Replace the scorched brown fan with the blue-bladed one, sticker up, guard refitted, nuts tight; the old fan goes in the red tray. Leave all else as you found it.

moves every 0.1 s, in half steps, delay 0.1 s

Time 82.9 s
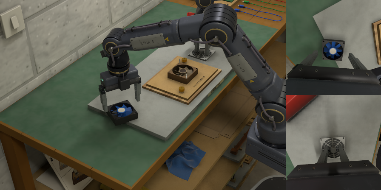C536 R552738645500600500581500442034e626652643 L476729553500600500590500543104e547646528

hold
R502480499500500500540
R502458499500500500540
R502434499501500502540
R502426499501500502540
R498434492500500500540
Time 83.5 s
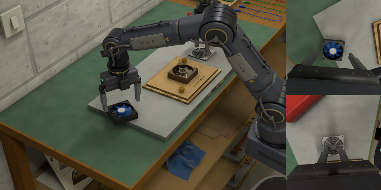C536 R552731645500600500581500442041e628650642 L476729553500600500590500543104e547646528

R493454479500500500540
R479474455500500500530
R467484429
R458494414
R454496407
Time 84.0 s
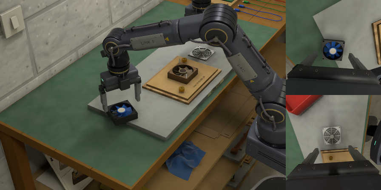C536 R547720636500600500581500442100e625649637 L476729553500600500590500543104e547646528

R451498401
R453500400
R457504407
R458508414
R469514437
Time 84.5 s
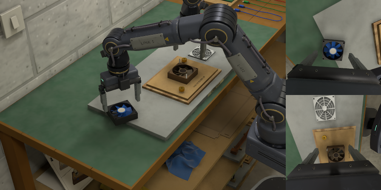C536 R535720611500600500581500442100e612654625 L476729553500600500590500543104e547646528

R482526460
R493542483
R499556494
R503550501
R504536500
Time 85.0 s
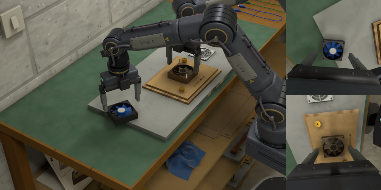C536 R530729602500600500581500442100e606659619 L476729553500600500590500543104e547646528

R503518501
R503506501
hold
hold
hold
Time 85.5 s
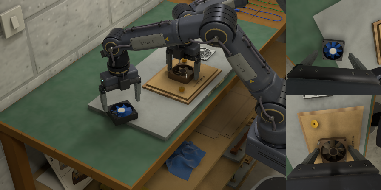C536 R530734602500600500581500442100e605660620 L476729553500600500590500543104e547646528

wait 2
R502500499500500500460
R502500499500500500460
R502498499500500500460
hold
R504498500500500500460
R504496500500500500490
